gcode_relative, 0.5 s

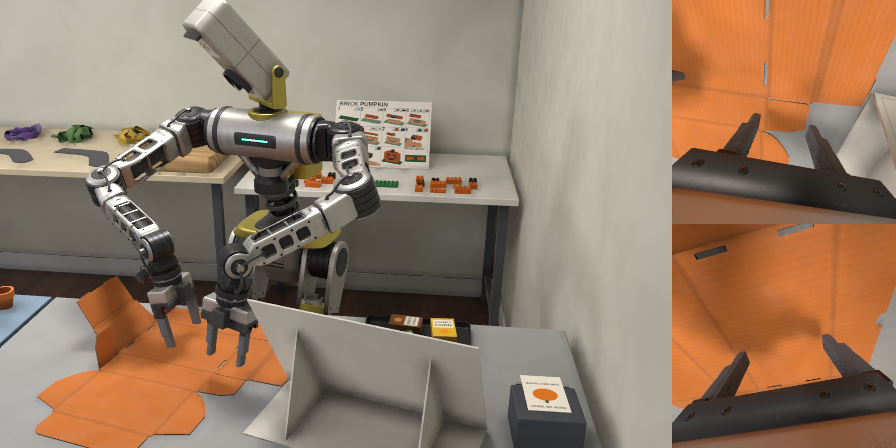R 453 -14 39, -1 22 -97, -100 -6 0, 102. L 542 156 66, 12 -10 -99, 8 99 -9, 64. Base. Camera 1627 872 853, -86 -37 -36, -39 92 0

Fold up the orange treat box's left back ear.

T1 G91 G1 X-0.5 Y0.7 Z-18.8 A-0.1 B0.3 C0.0 S101.9
T2 G91 G1 X11.0 Y8.7 Z-17.3 A0.9 B0.4 C4.9 S64.0
